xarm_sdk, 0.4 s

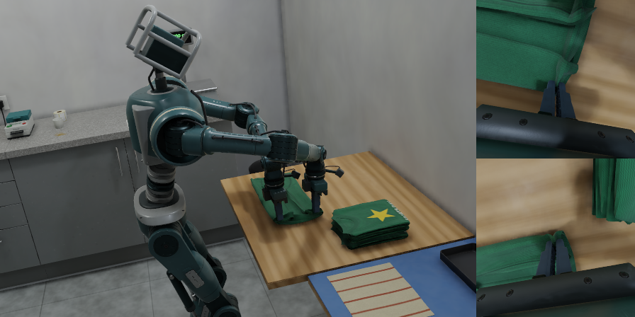R 484 -163 35, -5 -1 -100, 1 -100 1, 5. L 350 -163 35, 5 0 -100, 0 -100 0, 5. Base. Camera -45 -1748 970, 16 91 -39, 97 -22 -11
right.set_servo_cartesian([483.7, -162.9, 35.1, 179.6, 2.7, 0.3])
right.set_gripper_position(38)
left.set_servo_cartesian([349.6, -162.8, 35.0, -179.9, -2.8, -0.1])
left.set_gripper_position(37)
base.move(0.0, 0.0, 0.0)

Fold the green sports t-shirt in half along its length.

right.set_servo_cartesian([483.4, -152.3, 70.7, 179.8, 3.2, -0.2])
right.set_gripper_position(49)
left.set_servo_cartesian([350.5, -152.5, 71.5, -179.5, -2.9, 0.3])
left.set_gripper_position(0)
